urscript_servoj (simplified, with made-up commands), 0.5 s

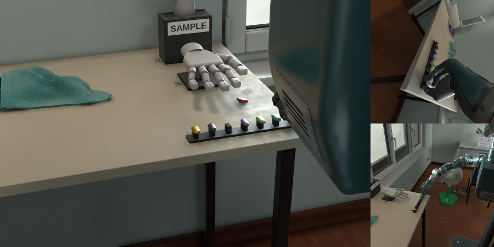R joints 58 55 -81 109 71 -31 -45, 519 -77 31, 47 4 -88, 3 100 6, 11, tips 18 26 124, 21 58 125, 5 46 118, -9 33 67, -20 34 61. Torso joints 641. Base. Camera -444 301 534, 88 -15 -46, -17 -98 -2
servoj([1.0059, 0.9625, -1.4114, 1.9063, 1.2442, -0.5496, -0.7816])
rq_move(226)
set_thumb([0.018, 0.026, 0.124])
set_index([0.021, 0.058, 0.125])
set_middle([0.005, 0.046, 0.118])
set_ring([-0.009, 0.033, 0.067])
set_little([-0.020, 0.034, 0.061])
set_torso([0.641])
set_base([0.000, 0.000, 0.0000])

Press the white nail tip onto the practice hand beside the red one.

servoj([1.0042, 0.9646, -1.4115, 1.9087, 1.2410, -0.5486, -0.7800])
rq_move(241)
set_thumb([0.018, 0.030, 0.124])
set_index([0.021, 0.054, 0.125])
set_ring([-0.010, 0.033, 0.068])
set_little([-0.019, 0.034, 0.060])
set_base([0.000, 0.000, -0.0003])
